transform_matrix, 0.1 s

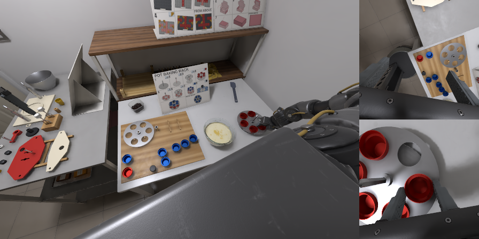R 276 -742 801, 25 -25 -94, -70 -71 0, 52. L 460 301 1242, 0 0 -100, 72 -69 0, 110. Base. Head -26 54. Camera 116 -31 1511, 53 -25 -81, -43 -90 0
right matrix: 0.665 -0.703 0.253 0.276 -0.658 -0.711 -0.246 -0.742 0.353 -0.004 -0.936 0.801; gripper: 0.052
left matrix: 0.695 0.719 0.004 0.460 0.719 -0.695 0.000 0.301 0.003 0.003 -1.000 1.242; gripper: 0.110
base: 0.000 0.000 0.000
head: -0.449 0.948

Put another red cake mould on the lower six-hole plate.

right matrix: 0.665 -0.703 0.253 0.276 -0.658 -0.712 -0.245 -0.743 0.352 -0.003 -0.936 0.801; gripper: 0.063
left matrix: 0.695 0.719 0.004 0.460 0.719 -0.695 0.001 0.300 0.003 0.002 -1.000 1.242
